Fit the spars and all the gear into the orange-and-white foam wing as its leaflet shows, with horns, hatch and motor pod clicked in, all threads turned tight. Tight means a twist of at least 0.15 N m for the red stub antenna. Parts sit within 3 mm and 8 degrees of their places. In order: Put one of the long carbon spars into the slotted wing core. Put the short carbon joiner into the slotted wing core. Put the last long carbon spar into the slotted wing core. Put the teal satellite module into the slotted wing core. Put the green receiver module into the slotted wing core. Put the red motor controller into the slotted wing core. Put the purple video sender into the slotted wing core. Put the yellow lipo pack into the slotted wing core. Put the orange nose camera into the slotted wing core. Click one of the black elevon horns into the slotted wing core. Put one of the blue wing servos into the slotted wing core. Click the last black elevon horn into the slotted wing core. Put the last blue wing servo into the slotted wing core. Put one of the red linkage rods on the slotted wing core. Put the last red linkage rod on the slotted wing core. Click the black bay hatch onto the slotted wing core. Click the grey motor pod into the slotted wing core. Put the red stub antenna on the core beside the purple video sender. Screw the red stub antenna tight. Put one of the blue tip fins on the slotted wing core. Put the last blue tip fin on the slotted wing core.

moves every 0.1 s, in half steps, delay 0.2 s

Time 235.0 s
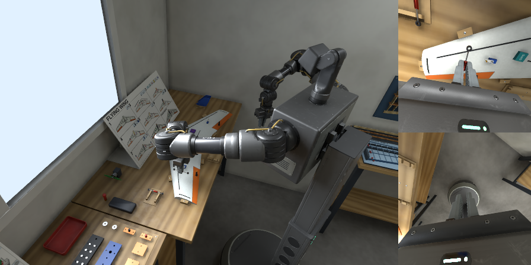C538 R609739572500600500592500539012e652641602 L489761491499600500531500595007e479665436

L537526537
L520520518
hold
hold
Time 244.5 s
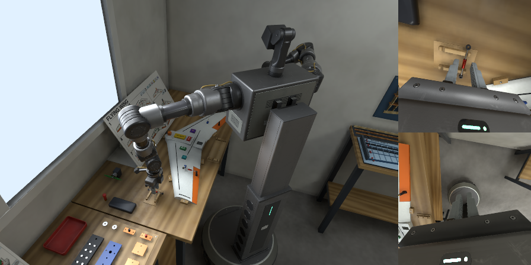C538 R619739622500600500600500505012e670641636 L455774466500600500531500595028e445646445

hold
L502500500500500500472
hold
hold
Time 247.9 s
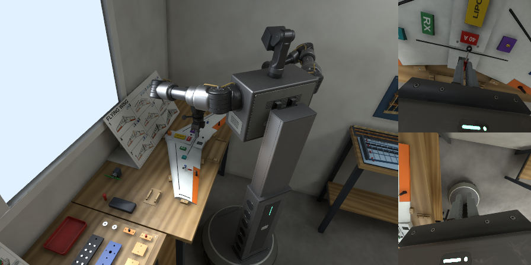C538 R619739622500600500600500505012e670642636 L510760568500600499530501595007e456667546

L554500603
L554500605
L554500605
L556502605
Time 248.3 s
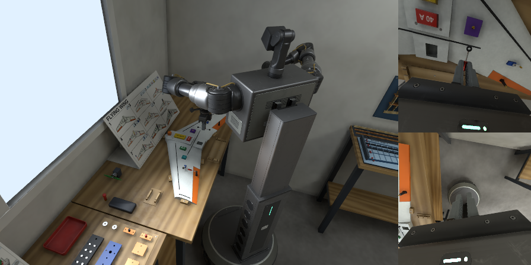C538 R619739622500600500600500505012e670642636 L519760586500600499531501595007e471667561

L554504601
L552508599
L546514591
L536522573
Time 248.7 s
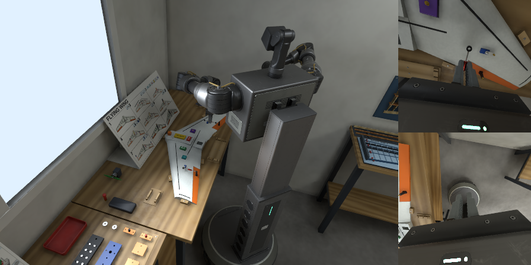C538 R619739622500600500600500505012e670642636 L532761609500600499530501595007e488667572

L523526549
L511520526
hold
hold
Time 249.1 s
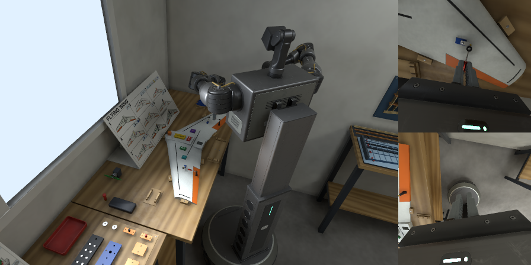C538 R619739622500600500600500505012e670642636 L539764622500600499530501595007e506669578

hold
hold
hold
L498506500
L496510500
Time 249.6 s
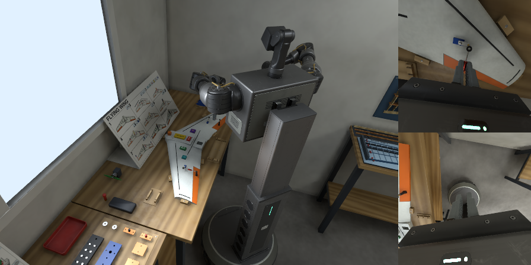C538 R619739622500600500600500505012e670642636 L539765623500600500530500595007e508670579

L496512498
L498508498
L500506500
L500506500
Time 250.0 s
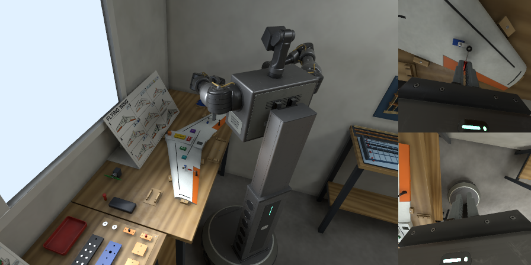C538 R619739622500600500600500505012e670642636 L538767623500600500530500595007e508671578

L500508500
L500510500
hold
hold
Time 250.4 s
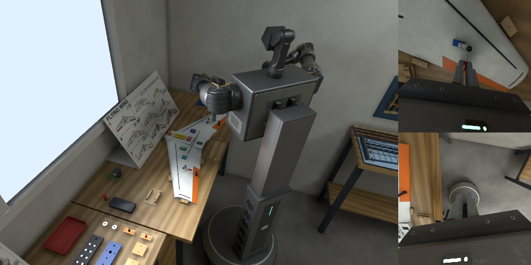C538 R619739622500600500600500505012e670642636 L538768623500600500530500595007e509672578

hold
L500500498500502500510
hold
L500500500500500500500
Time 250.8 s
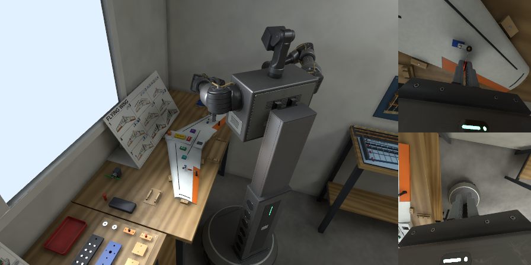C538 R619739622500600500600500505012e670642636 L538769623500600500530500595007e509672578

hold
L500500500
hold
hold
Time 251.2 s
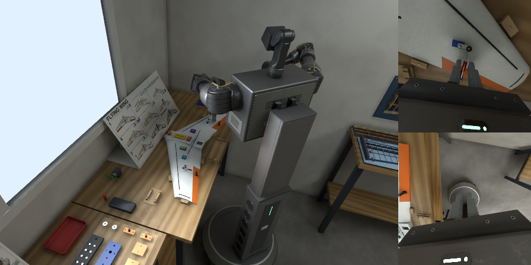C538 R619739622500600500600500505012e670642636 L538769623500600500531500595017e509672578

hold
L492474488e472476499
L481450472500500500540
L459450443500500500540
L444470419500500500540
L434486402500500500540
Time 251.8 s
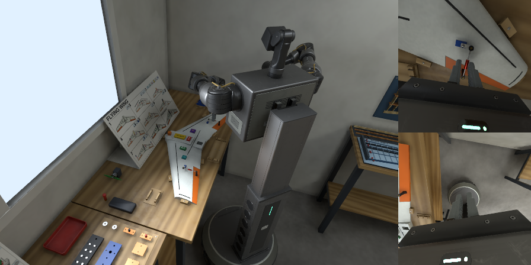C538 R619739622500600500600500505012e670642636 L537765621500600500531500595017e504668578

L432492400500500500536
L434496400
L434498400
L434500398e414492432
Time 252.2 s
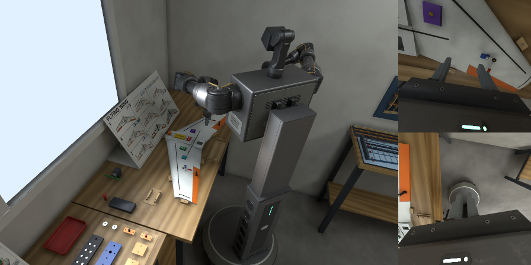C538 R618739622500600500600500505012e670642636 L525760604499600501531499595068e482666569

L434500398
L434500400
L434500400498500498500
L434500400
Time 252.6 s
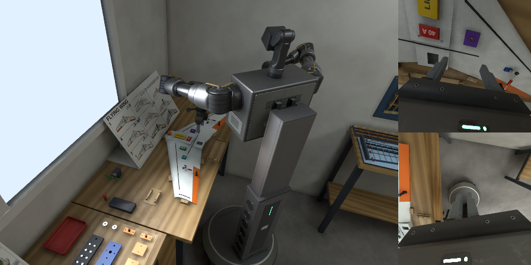C538 R619739622500600500600500505012e670642636 L513760587499600501531499595076e465665556

L434500402
L434500400
L434500402
L434500402
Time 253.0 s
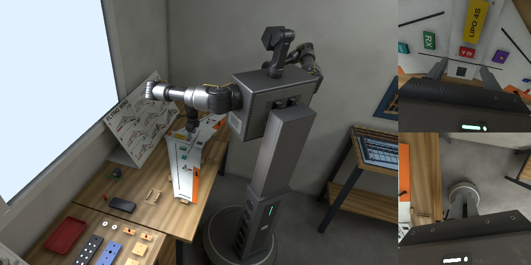C538 R619739622500600500600500505012e670642636 L500760567500600501531499595076e450665538

L434500402e461484383
L434500400e465480373
L434500400e475478369
L434500400
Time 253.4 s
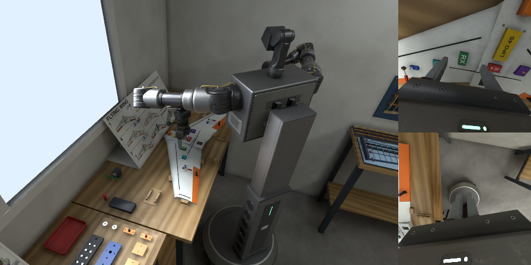C538 R619739622500600500600500505012e670642636 L486760548500600500531500595076e440663515

L434500400
L434500400
L434500402
L434500402
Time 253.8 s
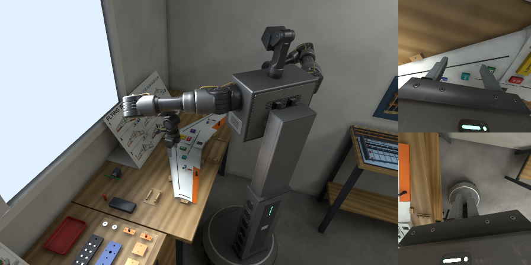C538 R619739622500600500600500505012e670642636 L471760526500600500531500595076e435659488

L434500402
L434500400500500502500
L434498400
L434498400
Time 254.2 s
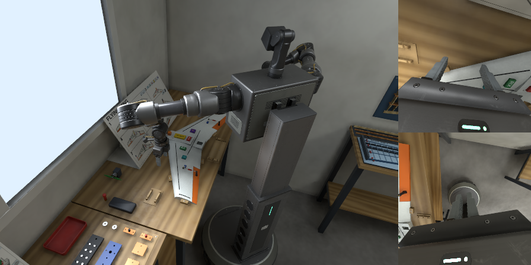C538 R619739622500600500600500505012e670642636 L458760507500600500531500595076e439653462

L434500400e542472423
L434500402e536476433
L434500404e533480445
L434500402e529486455
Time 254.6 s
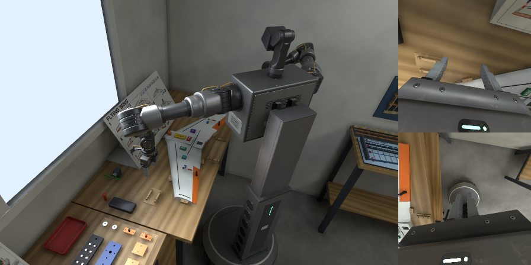C538 R619739622500600500600500505012e670642636 L444760487500600500531500595076e446646444

L434502402
L434504400
L434510400
L440518409
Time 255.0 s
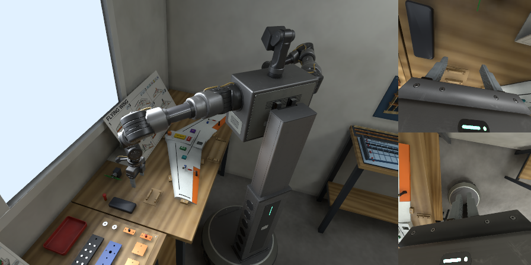C538 R619739622500600500600500505012e670642636 L431760469500600500531500595076e452643435

L446528419
L459538441
L475542463
L488530484
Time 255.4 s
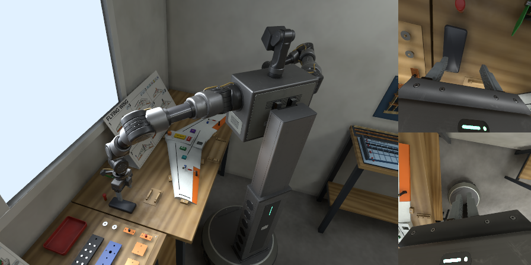C538 R619739622500600500600500505012e670642636 L419764450500600501531499595076e451643435

L496512494
hold
hold
hold
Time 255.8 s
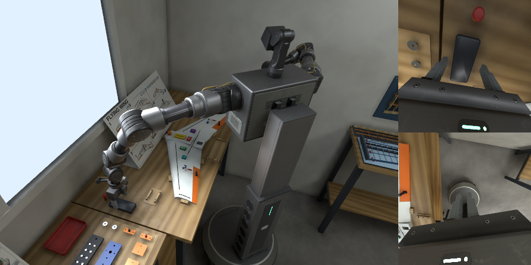C538 R618739622500600500600500505012e670642636 L415770445500600500531500595076e448646440

L506516496e490504514
L512532492e481508530
L512540492e477518539
L506534496
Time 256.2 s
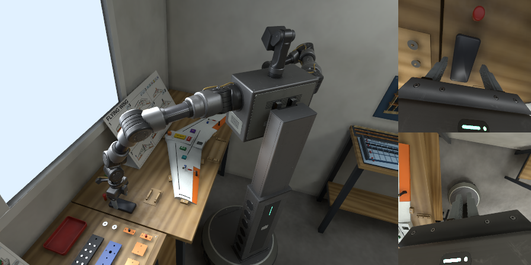C538 R619739622500600500600500505012e670642636 L415771445500600500531500595076e448646441

L502522500
hold
hold
L502498498500498500460
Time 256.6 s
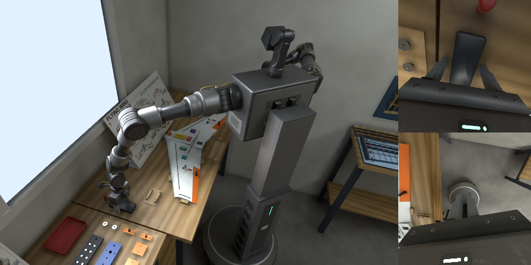C538 R618739622500600500600500505012e670642636 L417777444500600500531500595076e444650447

L500498500500500500460
L500500500500500500460
hold
hold
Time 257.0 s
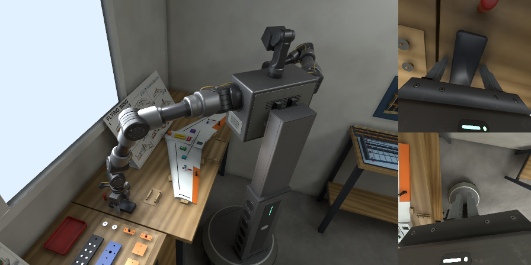C538 R619739622500600500600500505012e670642636 L417778444500600500531500595076e444650447

hold
hold
L500498500500500500460
L500498500500500500490
L500500500500500500490
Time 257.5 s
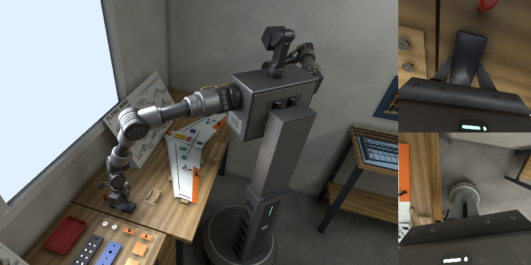C538 R619739622500600500600500505012e670642636 L417778444500600500531500595056e444650447

L500500500500500500490
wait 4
L504468504
L506438510
L517420530
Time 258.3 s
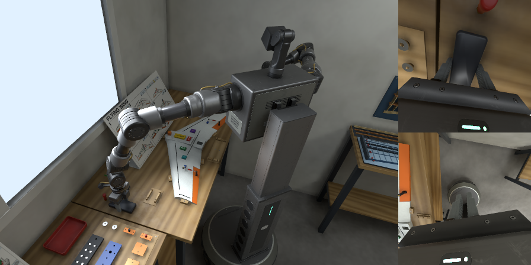C538 R619739622500600500600500505012e670642636 L417778444500600500531500595055e444650447

L529424555e527448463
L540438579
L546460591
L548480601
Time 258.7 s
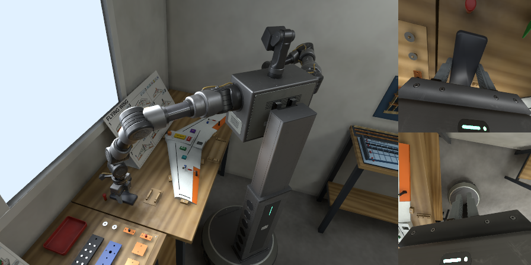C538 R619739622500600500600500505012e670642636 L420764450499600500531500595055e450640437

L550490601
L552496601
L552498601
L552498603
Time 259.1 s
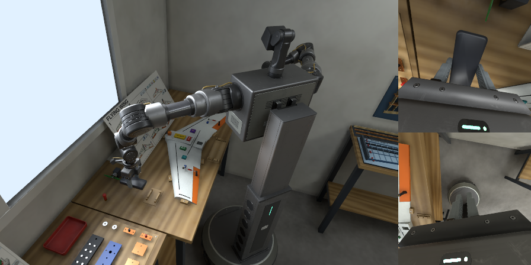C538 R619739622500600500600500505012e670642636 L430758468500600500531500595055e450638438

L552500603
L552500601
L552500601
L550500601
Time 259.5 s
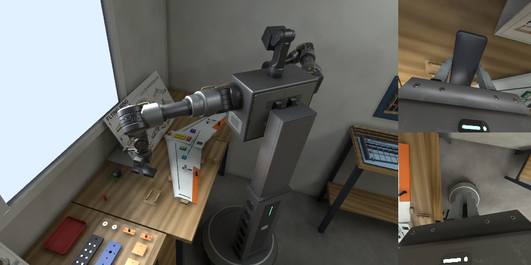C538 R619739622500600500600500505012e670642636 L440758488500600500531500595055e445644446

L552500601
L552500601
L552500601
L552500603e482540610
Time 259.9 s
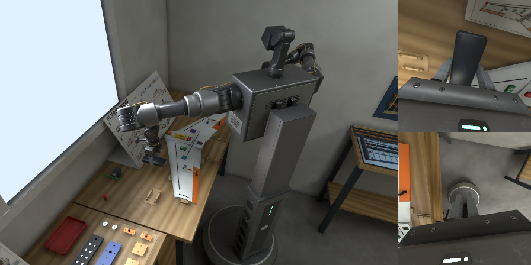C538 R619739622500600500600500505012e670642636 L450758508500600500531500595055e439652460

L552500601e485530616
L552500601
L552500599
L552500599
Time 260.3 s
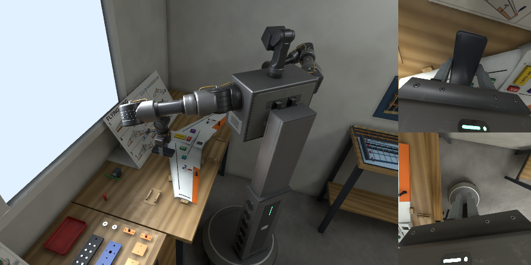C538 R619739622500600500600500505012e670642636 L461758528500600500531500595055e436660481

L552500601
L552504601e523512623
L550506601e527504619
L548508595e533494615
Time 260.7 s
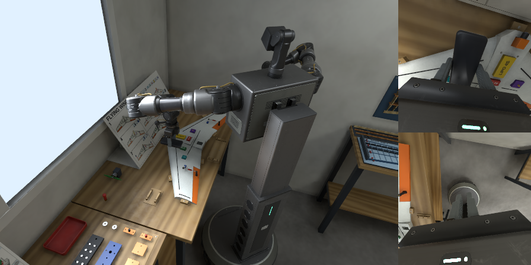C538 R619739622500600500600500505012e670642636 L471758548500600500531500595055e438666504

L544512585e536502597
L534520567e532508573
L523526545
L511520522
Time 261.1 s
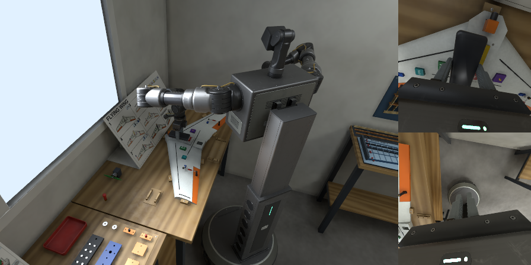C538 R619739622500600500600500505012e670642636 L481760567500600500531500595055e444666527

hold
hold
hold
hold
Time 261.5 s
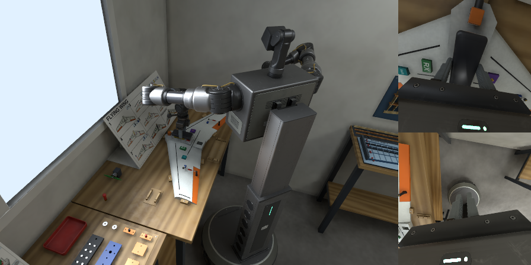C538 R619739622500600500600500505012e670642636 L485764573500600500531500595055e448668533

L502504500
L502508498
L500510498
L500508498
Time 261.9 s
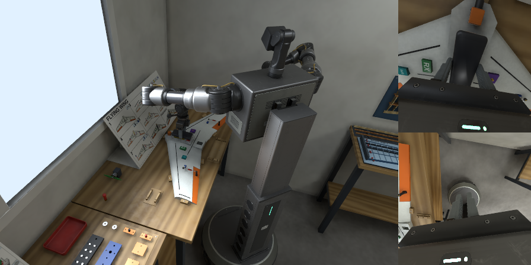C538 R619739622500600500600500505012e670642636 L485764573500600500531500595055e448668533

L500506500
L500506500
L500510500
L500512500
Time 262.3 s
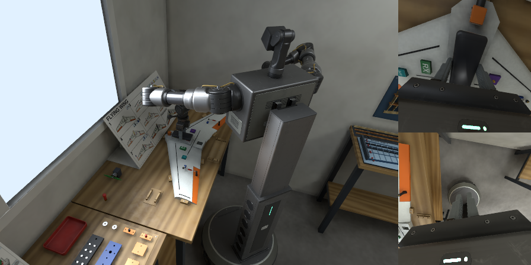C538 R619739622500600500600500505012e670642636 L485766573500600500531500595055e448670533

hold
L500502500
hold
hold
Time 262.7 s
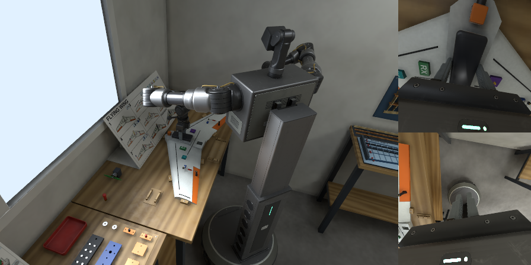C538 R619739622500600500600500505012e670642636 L485767573500600500531500595055e449671533

L500506500
L500512500
L500516500
L500522498
hold
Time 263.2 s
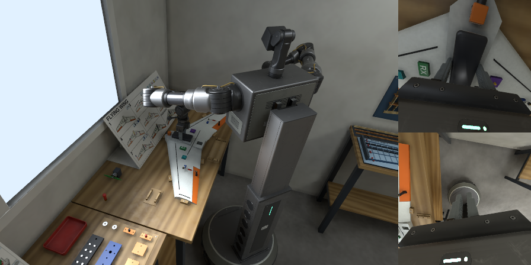C538 R619739622500600500600500505012e670642636 L485768573499600500531500595055e449671533

hold
L500514500
L500506500
L500498500
L500490500
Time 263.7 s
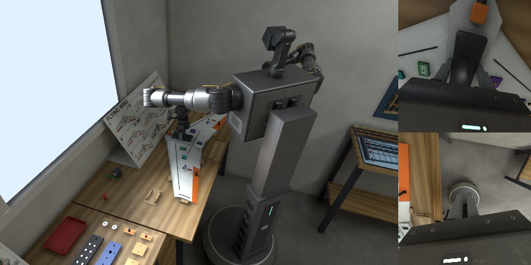C538 R619739622500600500600500505012e670642636 L485768573499600500531500595055e449671533

hold
hold
L502494498
hold
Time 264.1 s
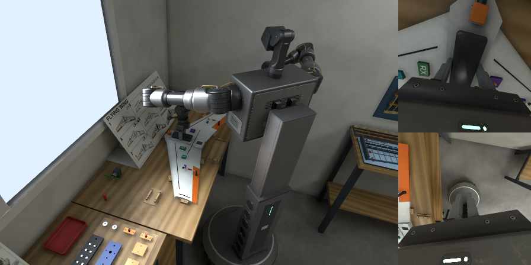C538 R618739622500600500600500505012e670642636 L485767573499600500531500595055e449671533

L500496500
hold
hold
hold
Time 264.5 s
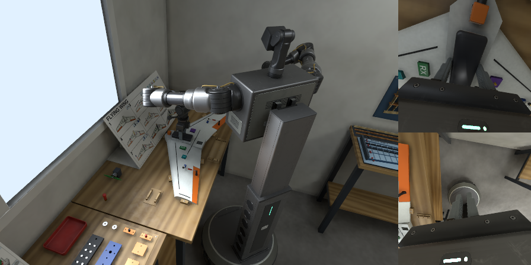C538 R619739622500600500600500505012e670642636 L485767573499600500531500595055e449671533

L502500500
L502504500500500500510
hold
hold
hold
